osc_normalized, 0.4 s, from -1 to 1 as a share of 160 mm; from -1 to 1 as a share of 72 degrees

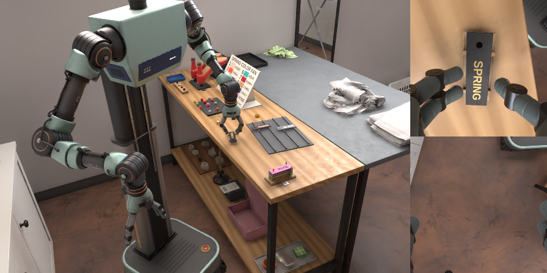R 346 -385 146, 0 0 -100, 0 100 0, 126, tips 0 -75 146, 12 74 147, -12 74 147. L 154 398 47, 1 0 -100, -77 -64 0, 33, tips 0 26 145, 12 -25 146, -12 -25 146. Base. Camera 1056 -906 976, -55 66 -51, 79 60 -7

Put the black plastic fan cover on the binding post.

[0.000, 0.000, 0.000, 0.000, 0.000, 0.000, -1.00, 0.000, 0.000, 0.000, 0.000, 0.000, 0.000, 0.000, 0.000, 0.000, 0.002, 0.011, -0.086, 0.003, 0.000, 0.000, 0.48, 0.000, 0.000, 0.000, 0.000, 0.000, 0.000, 0.000, 0.000, 0.000, 0.000, 0.000, 0.000]
